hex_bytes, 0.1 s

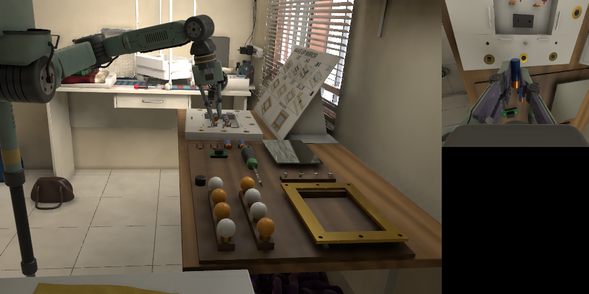R -5 277 1103, 22 98 2, 97 -22 9, 13. Base. Camera 366, 2 33 94, 100 -5 0

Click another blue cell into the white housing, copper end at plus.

90C86B81C77D80C808FF5800800800
